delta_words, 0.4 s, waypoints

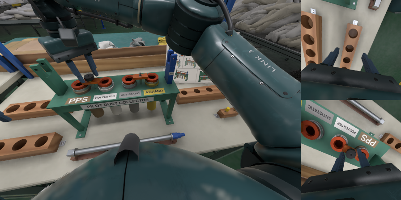R -211 198 289, 0 100 0, -64 0 -77, 39. L -472 287 133, 0 100 1, 16 1 -99, 70. Base. Head -10 48. Camera 451, 0 75 67, 100 0 0

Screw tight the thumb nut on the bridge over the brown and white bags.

R right 0 tipaway 0 close 19 L right 0 B500500500
